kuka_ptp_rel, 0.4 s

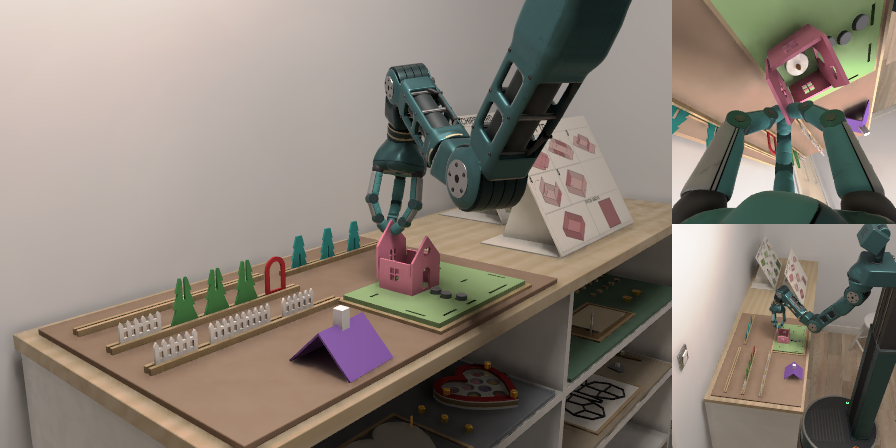R joints 34 29 95 -8 -101 -148, 463 -233 922, -1 31 -95, -39 88 29, 0, tips 0 -7 151, 10 6 152, -6 3 151. Torso joints 692. Base. Camera -107 744 1193, 56 -80 -23, -82 -57 -1

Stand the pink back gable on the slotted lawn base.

PTP_REL {A1 0.75, A2 -1.59, A3 1.65, A4 0.81, A5 0.93, A6 0.33}
GRIP(3.8)
